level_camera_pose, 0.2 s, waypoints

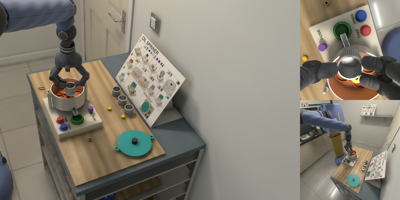R -250 920 1113, 1 100 -1, -100 1 -9, 33, tips 0 -29 159, 15 26 160, -15 26 160. Base. Camera 1141, 7 65 75, 99 -11 0
R438730528501600499400501491033t500500500i500500500m500500500 B500500500

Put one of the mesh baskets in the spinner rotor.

R436733534499600499401499483018t500503499i500498499m500497499
